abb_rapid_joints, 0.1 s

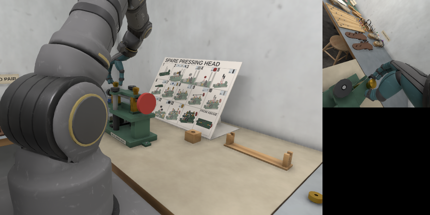R joints -26 31 24 77 24 56 -72, 368 416 1002, 2 2 -100, -26 96 2, 39, tips 13 14 104, 18 65 105, 4 65 106. Torso joints 511. Base. Camera -16 -294 1117, 63 73 -25, 76 -64 3
MoveAbsJ [-25.7,31.0,23.6,77.1,24.5,55.8,-72.2], vmax, fine, tool0;
g_MoveTo 38.8;
Set_thumb [13.3,14.0,104.5];
Set_index [18.0,65.5,105.1];
Set_middle [4.0,65.3,105.6];
Set_torso [510.5];
Set_base [0.0,0.0,0.0];

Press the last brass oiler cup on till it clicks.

MoveAbsJ [-28.4,32.6,22.7,71.3,22.2,59.7,-67.8], vmax, fine, tool0;
g_MoveTo 42.9;
Set_thumb [12.3,12.0,104.5];
Set_index [18.0,66.5,105.1];
Set_middle [4.0,67.3,105.3];
Set_base [-0.1,0.1,0.0];
